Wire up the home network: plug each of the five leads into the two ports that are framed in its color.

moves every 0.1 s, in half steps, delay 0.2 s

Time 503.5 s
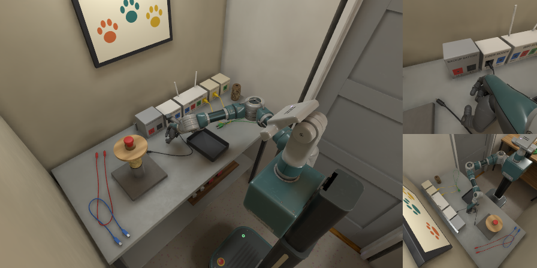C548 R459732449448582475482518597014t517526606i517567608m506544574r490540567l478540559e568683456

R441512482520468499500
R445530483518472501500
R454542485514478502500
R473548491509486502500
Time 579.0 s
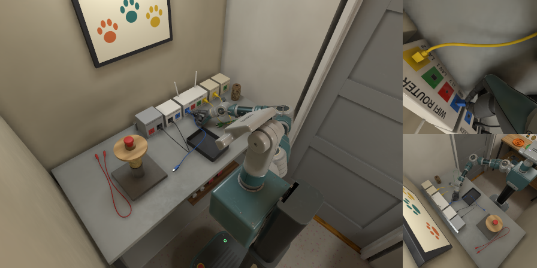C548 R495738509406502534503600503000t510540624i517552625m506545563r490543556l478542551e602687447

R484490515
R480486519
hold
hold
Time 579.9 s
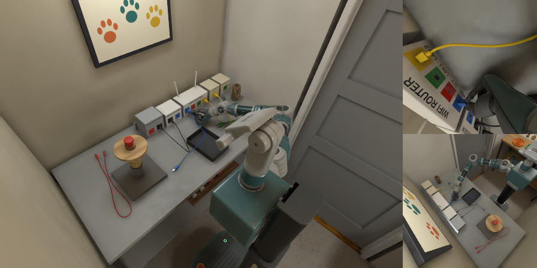C548 R495737510406502534503600503000t510540624i517553625m506545563r490543556l478542551e601687447

R494500503t504487500i498514500m500500508r500498505l501496506
R496498499t503487501i497517501m500500503r500499504l501498506
R499498499500498500500i497518502m500500502r500500502
R506490503494486497500t500497500i499505500m500500502r500500502
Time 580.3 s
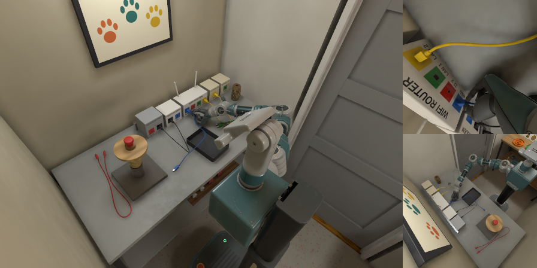C548 R495738510406501534502600503005t515532624i517560624m506544571r490541561l479539556e602687447

R513482504491472495500r500500502l500500501
R520476499488464495500t500501500i500499500m500500502r500500502
R524474495488462495500i500498500r500500502
R526468492488462495500
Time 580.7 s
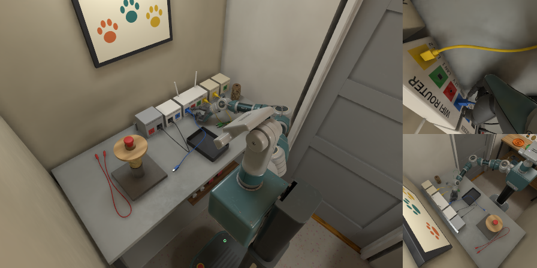C548 R496736511402505521505600499015t515526624i515569625m506544573r490541564l479539559e601688447

R526462489490462493500
R525448487490462493500
R520438483493462493500
R511434473501464496500
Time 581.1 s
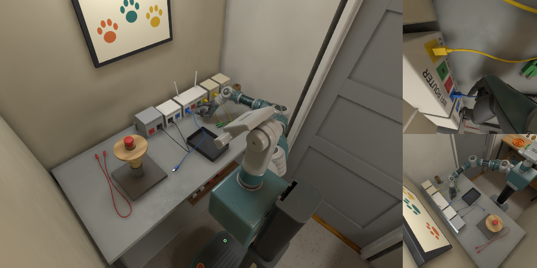C548 R502729509401510493511599492014t515527625i515567625m506544574r490541566l479539559e599688448

R498436460510464498500
R486446447518466500500
R476458440523470504500e510482498
R473470438527476509500
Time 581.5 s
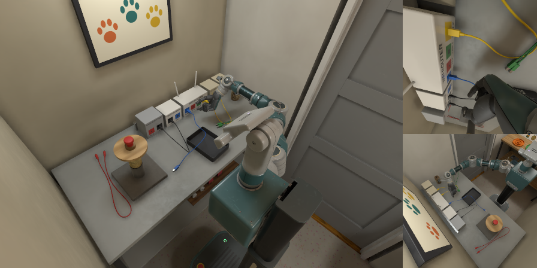C548 R504718503405513470515599495014t515527625i515567625m506544574r490541566l479539559e595684450

R473476435530478511500
R472486432532478510500
R474494431530478508500
R477500430532480507500
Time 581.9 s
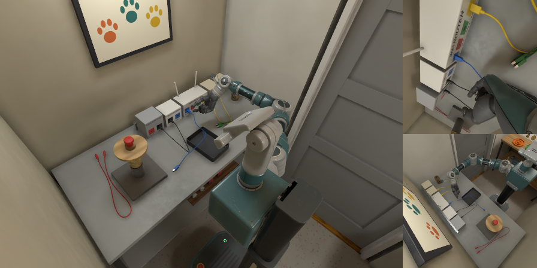C548 R499711490412516455509598517014t515527625i515567625m506544574r490541566l479539559e599681449

R481506432533482505500
R484512431534482504500
R485516430534482504500
R488520430534482504500
